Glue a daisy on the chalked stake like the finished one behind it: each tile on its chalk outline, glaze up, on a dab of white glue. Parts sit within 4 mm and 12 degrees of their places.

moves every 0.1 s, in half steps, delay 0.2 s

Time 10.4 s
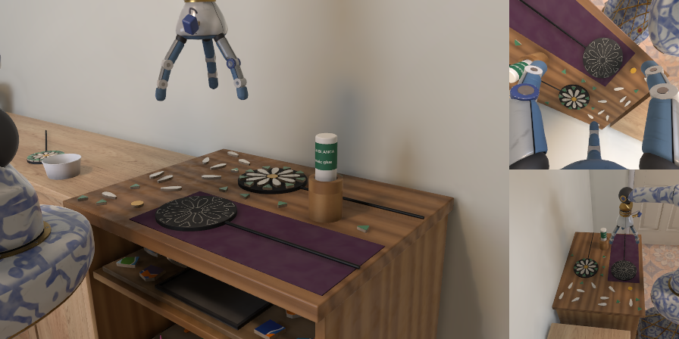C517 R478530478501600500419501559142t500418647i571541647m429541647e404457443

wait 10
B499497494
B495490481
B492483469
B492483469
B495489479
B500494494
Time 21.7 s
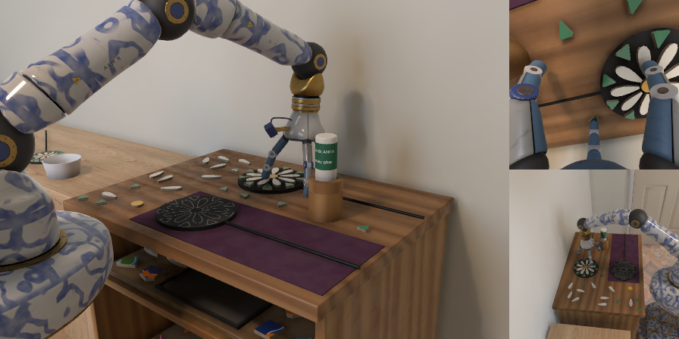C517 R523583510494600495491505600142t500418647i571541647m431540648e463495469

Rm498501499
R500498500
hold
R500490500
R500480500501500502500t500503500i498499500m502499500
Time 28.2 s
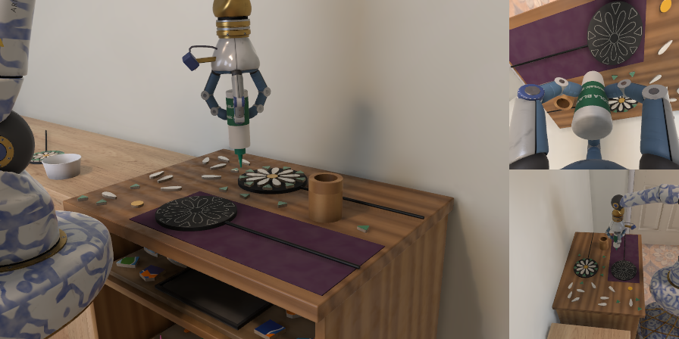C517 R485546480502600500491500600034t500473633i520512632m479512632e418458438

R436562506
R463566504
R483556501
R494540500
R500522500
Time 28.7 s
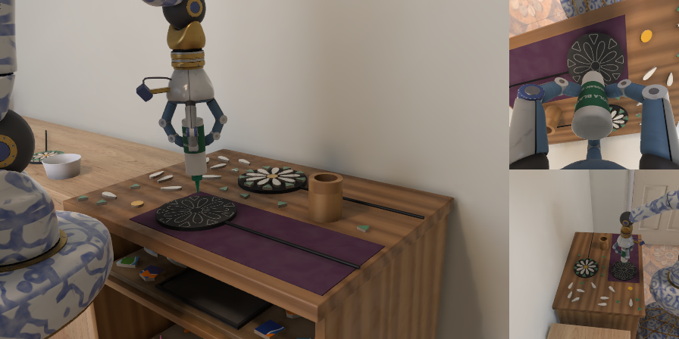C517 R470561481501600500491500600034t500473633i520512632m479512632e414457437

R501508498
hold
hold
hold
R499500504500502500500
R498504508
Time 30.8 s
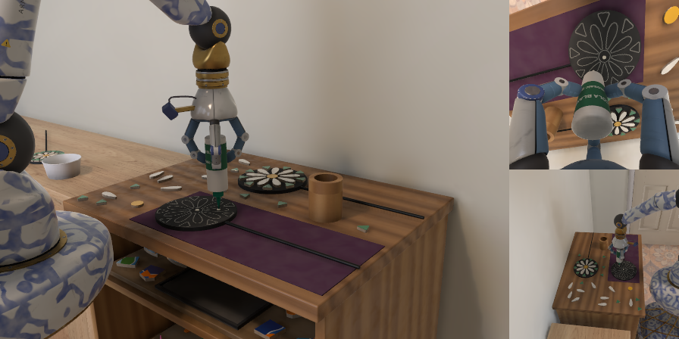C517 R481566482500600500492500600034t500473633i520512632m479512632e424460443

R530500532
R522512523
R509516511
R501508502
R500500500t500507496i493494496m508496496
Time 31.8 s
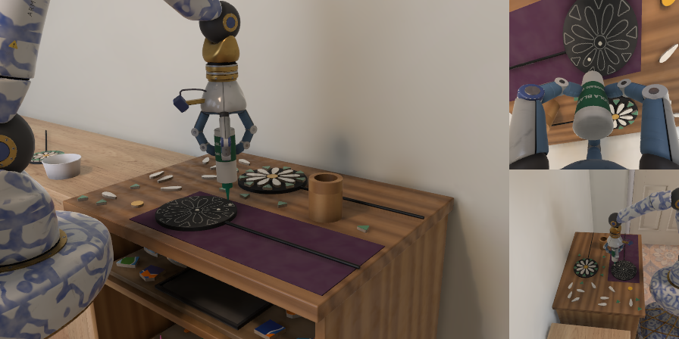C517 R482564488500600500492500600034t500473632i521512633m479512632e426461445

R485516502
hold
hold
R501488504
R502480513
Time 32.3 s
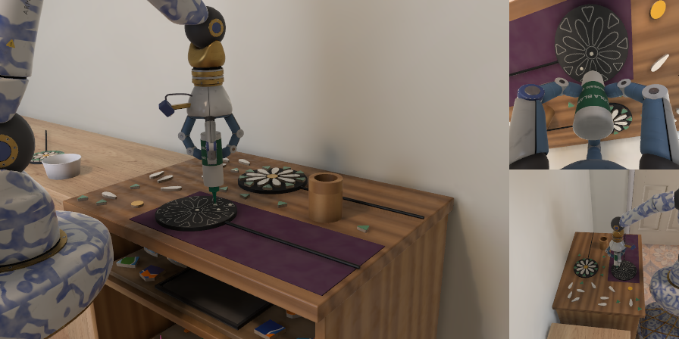C517 R478566489500600500492500600034t500473632i521512633m479512632e424460445

R502486530
R504500543t500506497i492495496
R503510534
R500516515
R499510502
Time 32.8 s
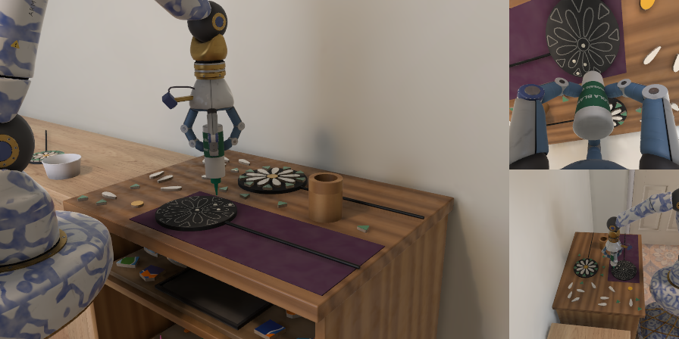C517 R478565496500600499492500600034t500473632i521512633m479512632e427461448

R500502500
R497488497
R490480493
R475486484
R463498477
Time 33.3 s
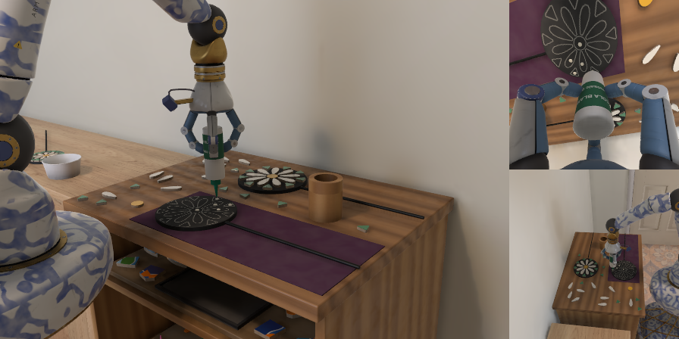C517 R477564496500600500492500600034t500473632i521512633m479512632e426461448

R472510481
R488516492
hold
R498500499
R497488503i491495495m507495497
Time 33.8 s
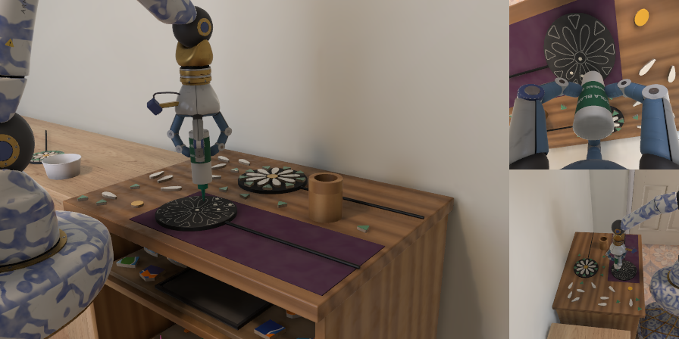C517 R472567493500600500492500600034t500473632i521512633m479512632e422460445

R493480510
R483486524
R475500534
R482510526
R490516512
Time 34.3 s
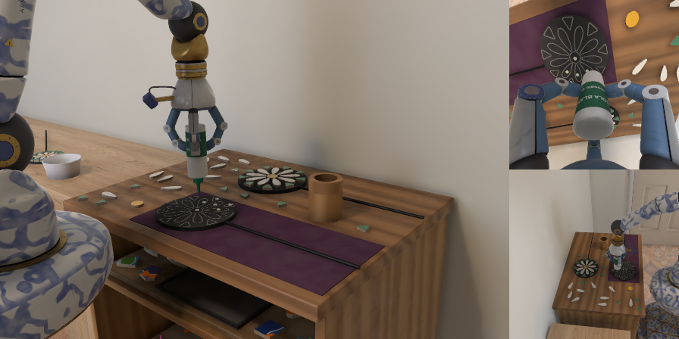C517 R468564497500600500492500600034t500473632i520513633m479512633e421459446

R497510503
R500500500
R499488496
R497480489
R489486472
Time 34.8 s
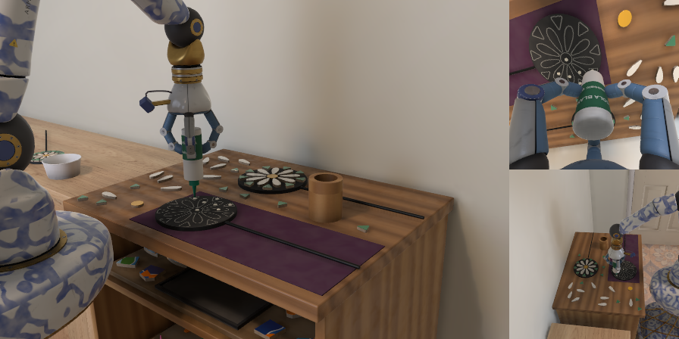C517 R467566499500600500492500600034t500473632i520513633m479512633e421460446

R485500458
R489510468
R496514486
R499510496
Rm508495495
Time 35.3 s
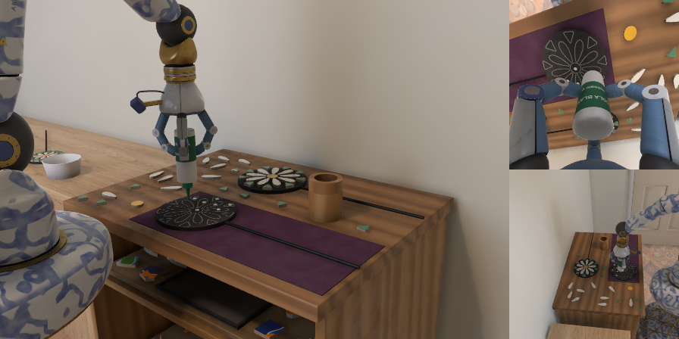C517 R464566492500600500492500600034t500473632i520513633m479512633e417458442

R496488501
R489480503
R471486508
R457500510
R469510508
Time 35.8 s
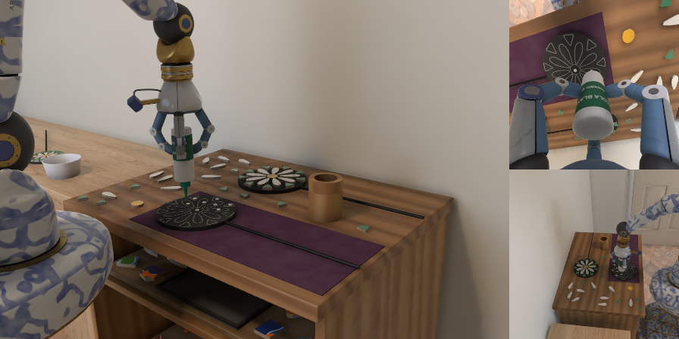C517 R461564492500600500492500600034t500473632i520513633m479512633e415457441

R487514502
R496510501
R498502499
R501488496
R505480489
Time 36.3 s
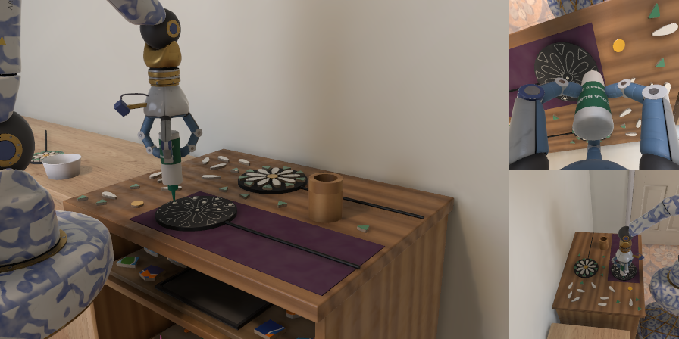C517 R457566493500600500492500600034t500473632i520513633m479512633e414457441

R510486472
R516498459
R513510468
R506516487
R501510496
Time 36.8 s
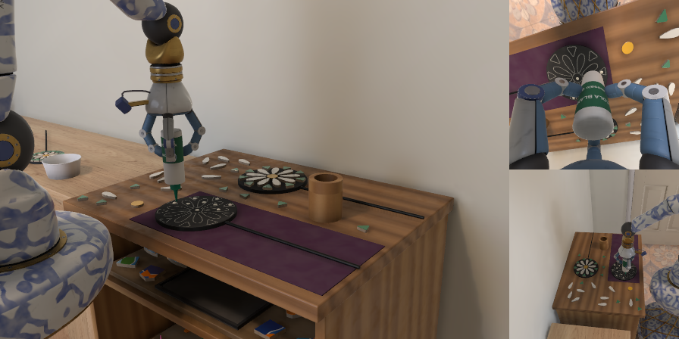C517 R459565486500600500492500600034t500473632i520513633m479512632e412457438

hold
R500488500
R500478500
R500482500
hold
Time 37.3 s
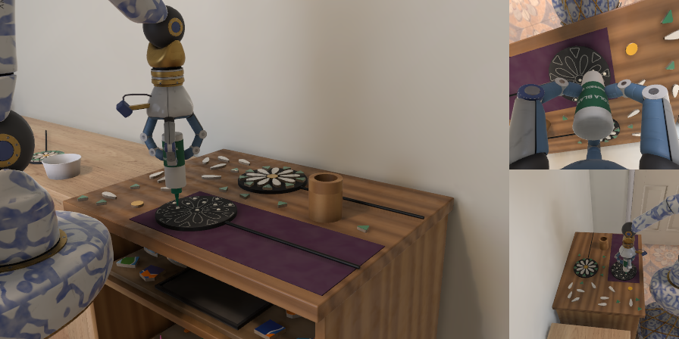C517 R460564486500600500492500600034t500473632i520513633m479512632e411457437

hold
hold
R474502488
R453508476
R462512481
R485516494
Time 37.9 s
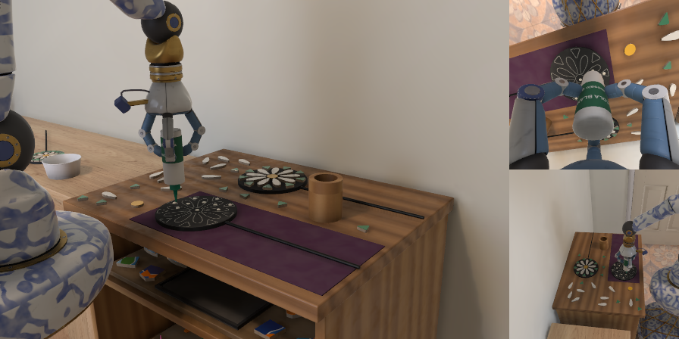C517 R456564484500600500492500600034t500473632i520513633m479512632e407456434

R496512499
R499500498
R503486497
R512480495
R527488487
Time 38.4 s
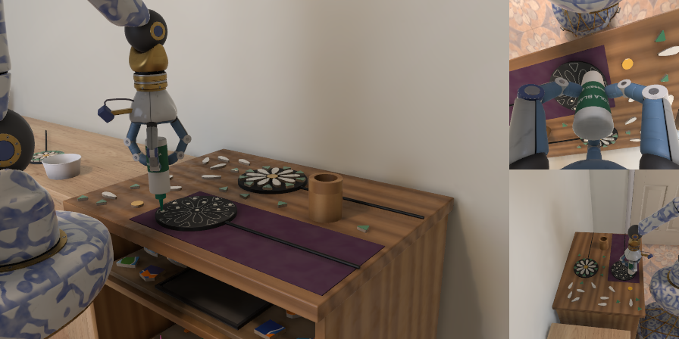C517 R452566482500600500492500600034t500473632i520513633m479512632e406456433

R539500480
R530510484
R512514493
R503510497
R501502498
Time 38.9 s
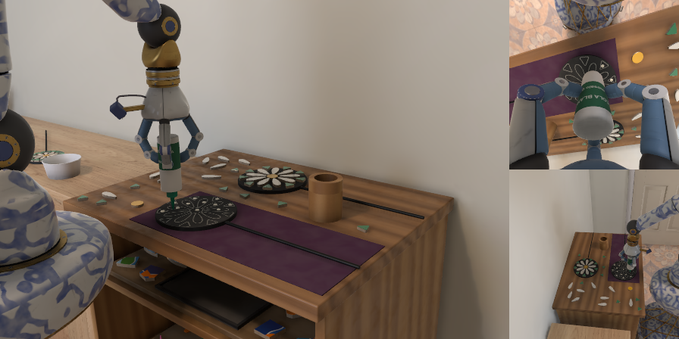C517 R459566479500600500492500600034t500473632i520513633m479512632e409456435

R499488496
R495480490
R487486473
R482500461t500505498i492494495m509496496
R486510471
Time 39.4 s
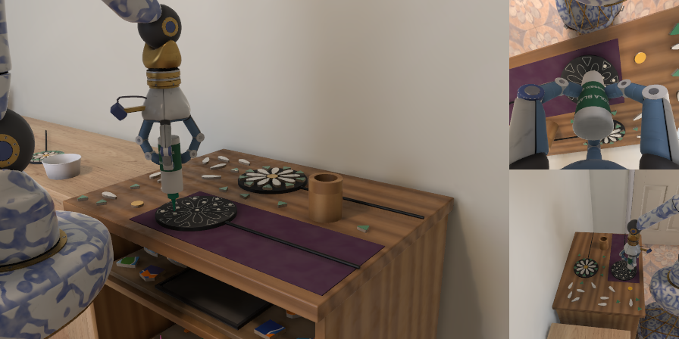C517 R459564476500600500492500600034t500473632i520513633m479512632e406456432

R493514488
R499510496
hold
R504488501
R512480503
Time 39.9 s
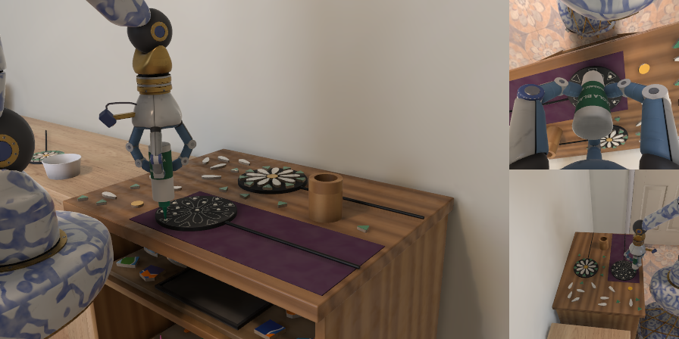C517 R456567471500600500492500600034t500473632i521512633m479512633e404456431

R529486506
R543500508
R533512508
R514516502
hold
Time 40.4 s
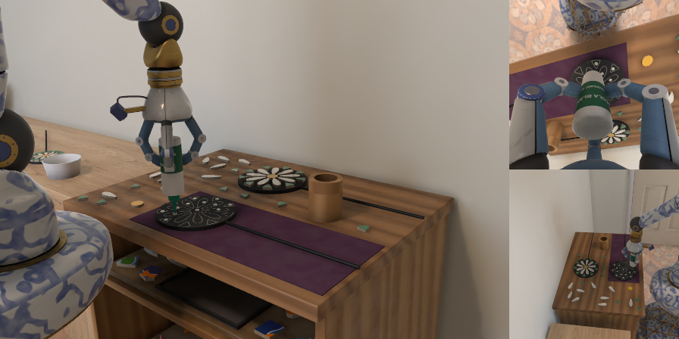C517 R463565473500600500492500600034t500473632i521512633m479512633e409456434

hold
R501488496
R503480488
R508486471
R512500460
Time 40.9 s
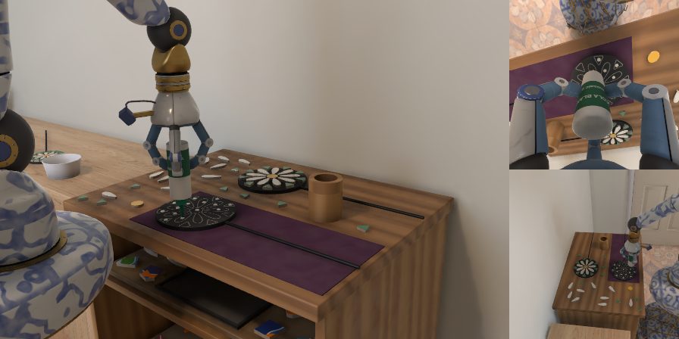C517 R464565472500600500492500600034t500473632i521512633m479512633e409456433

R509510469t500506497m507495496
R504516487
R501512496
R500500500
R503486503
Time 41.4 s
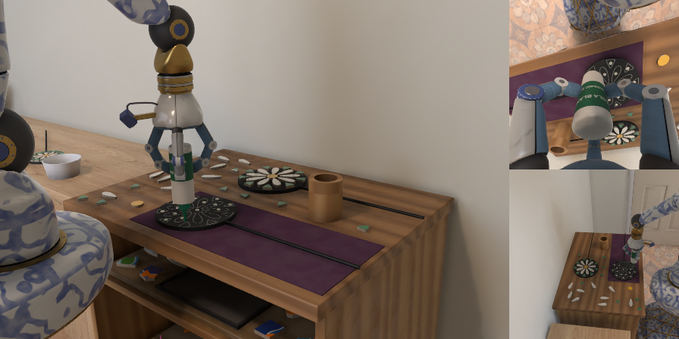C517 R466567465500600500492500600034t500473632i521512633m479512633e409456433

R507480510
R518488524
R527500535
R521510527
R509516511
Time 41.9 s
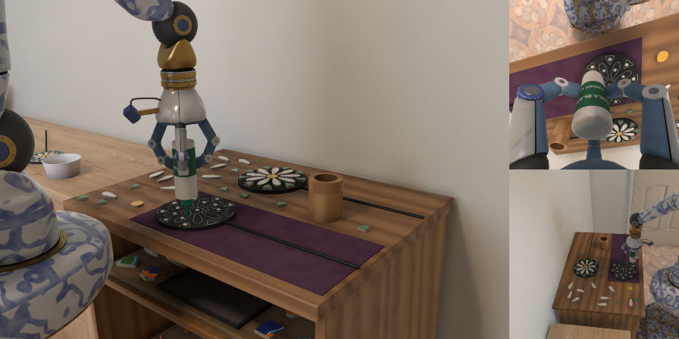C517 R469564469500600500492500600034t500473632i521512633m479512633e412457435

hold
hold
R503488497
R510480493
R526486483
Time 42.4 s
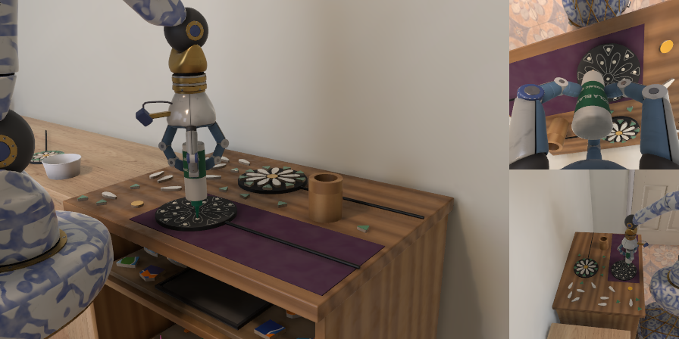C517 R471566471500600500492500600034t500473632i521512633m479512633e414457436

R536500475
R528510481
R511516491
hold
hold
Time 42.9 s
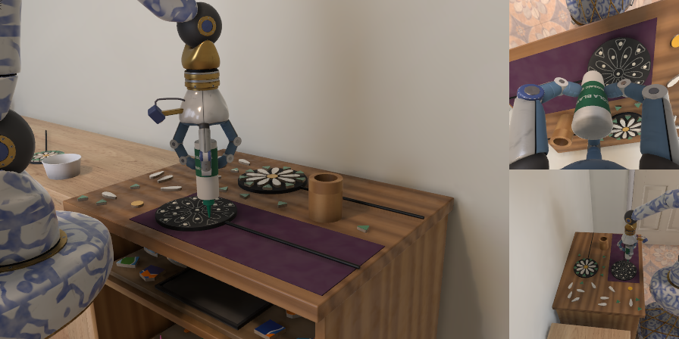C517 R478566467500600500492500600034t500473632i521512633m479512633e418458437

R500488506
R500480513
R500486529
R498498543i491496496
R499510533
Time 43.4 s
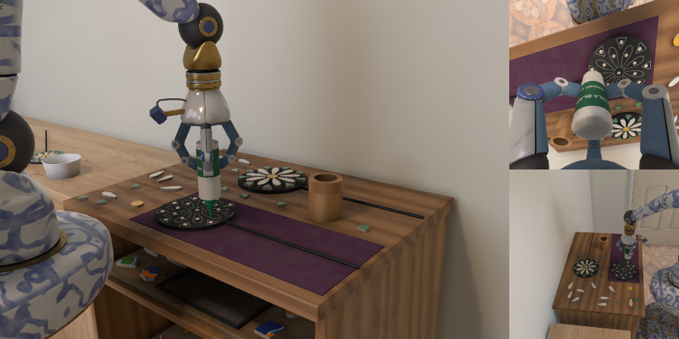C517 R478564469500600500492500600034t500473632i521512633m479512633e417457438

R500516515
R499512504
R500500500
R504488499
R512480501
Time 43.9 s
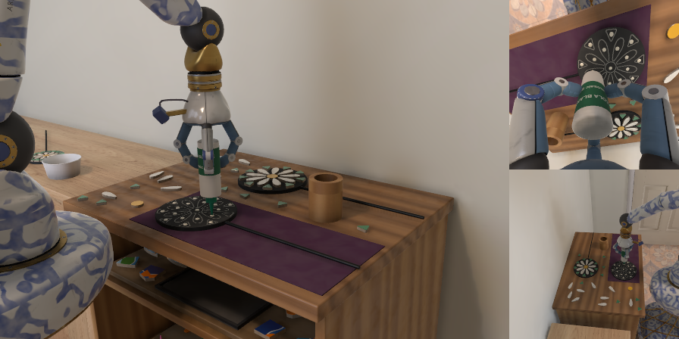C517 R478567475500600500492500600034t500473632i520512633m479512633e420458440

R530486503
R544498505
R534512504
R514516502
R502510499
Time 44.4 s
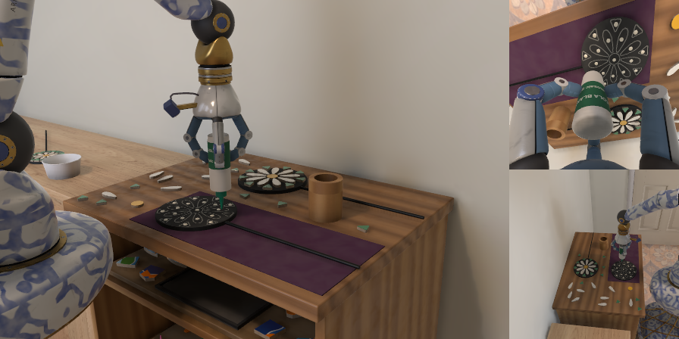C517 R485565476500600500492500600034t500473632i520512633m479512633e425460442

R501502498
R500488500
R500476500
R498482499
hold
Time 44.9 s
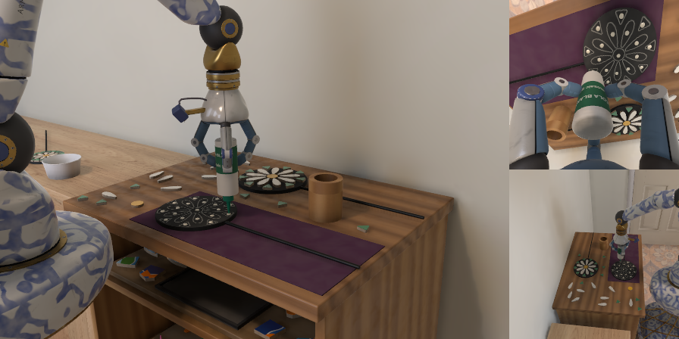C517 R486565476500600500492500600034t500473632i520512633m479512633e424460442

hold
R502486501502498501500
R502470501i492495495
R506452500
R516438501
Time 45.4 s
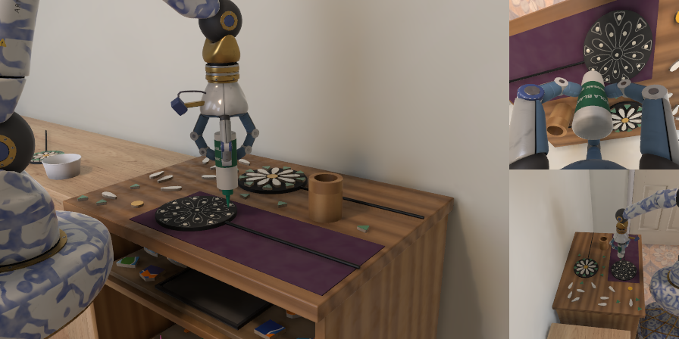C517 R486562476500600500491500600034t500473632i520512633m479512633e423459441

R542432500
R567438499
R587460500
R598482501
R602494501
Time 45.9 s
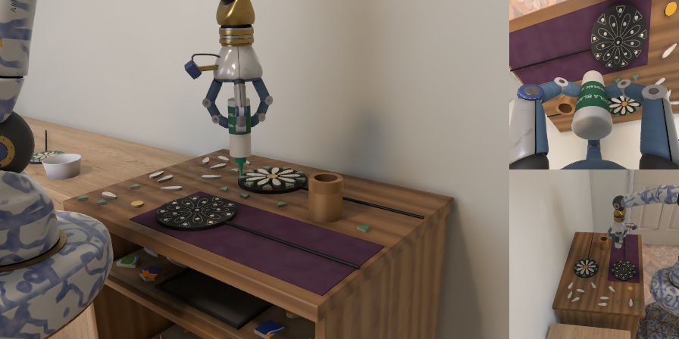C517 R497545476500600500491500600034t500473632i520512633m479512633e428461443

R600502500
R600510500
R594520498
R565536500
R534548499
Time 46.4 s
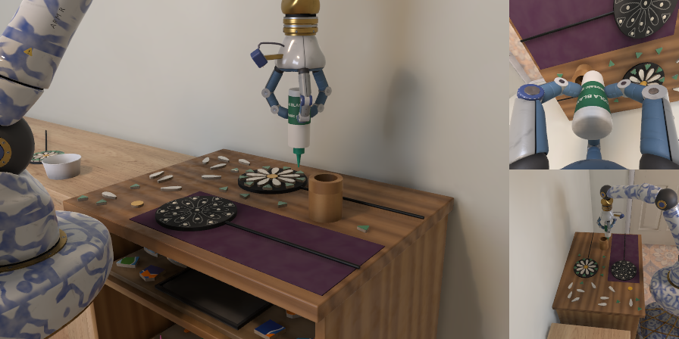C517 R525546476499600500491500600034t500473632i520512633m479512633e451474449

R512540501
R502526501
hold
R500502500
hold
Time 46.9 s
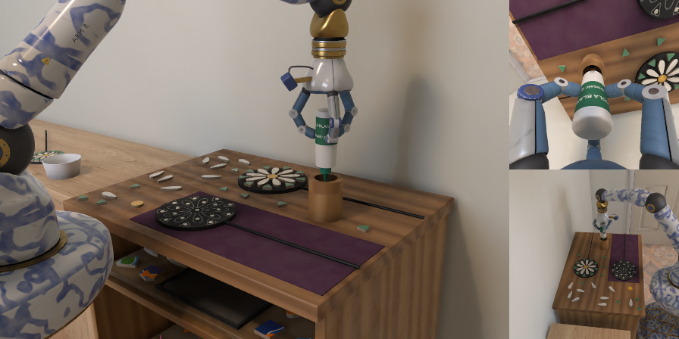C517 R531555476499600500491500600034t500473632i520512633m479512633e456478450

hold
R501504498
R501514498
R501522498499500498500
R500526500
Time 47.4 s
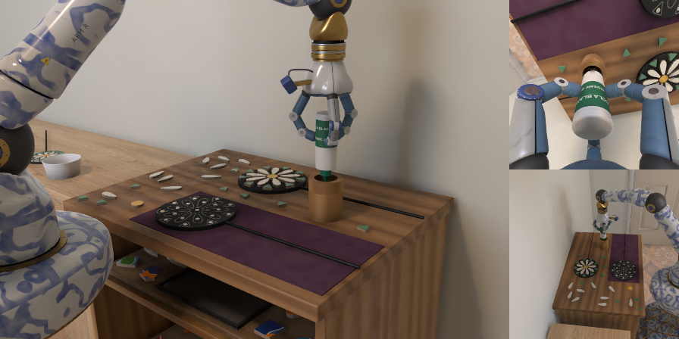C517 R532556476500600500491500600034t500473632i520512633m479512633e456478451

R500526500
R498528499
R498524499i493494496
R500516500
R500508500
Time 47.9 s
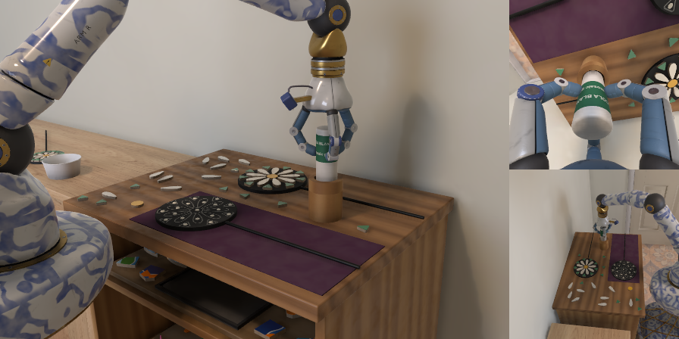C517 R532564476501600500491500600034t500473632i520512633m479512633e457479451

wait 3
R500500500t500505498i494496497m506497497
Rt500502499i498499499m502499499
R500500500t500499500i501500500m499500500
Rt500499500i501500500m499500500
Rt500498500i501501500m498501500
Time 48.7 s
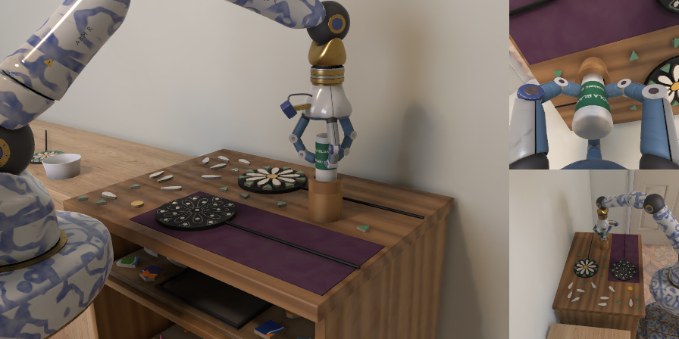C517 R532566476501600500491500600035t500472633i521512633m479512633e457479451

Rt500498500i502501500m498501500
Rt500495501i506504500m494503500
Rt500493505i510506505m491505505
Ri508505505
Rt500498503m496503504
